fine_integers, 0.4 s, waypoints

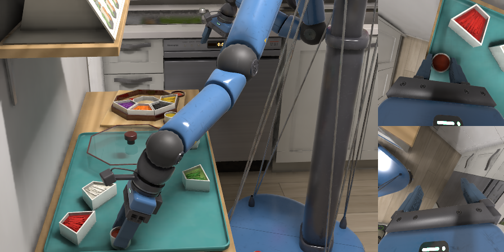R 359 -275 917, 35 -8 -93, 81 -48 34, 94. L 339 772 812, 41 19 -89, 42 -91 0, 43. Base. Camera -9 1533 1479, 22 -87 -44, -97 -25 0
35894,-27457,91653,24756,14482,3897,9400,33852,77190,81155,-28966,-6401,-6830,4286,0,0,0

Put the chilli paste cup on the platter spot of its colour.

35902,-27457,91649,24757,14481,3897,9400,34147,76892,83193,-29010,-6291,-6835,3508,-3,-3,-2
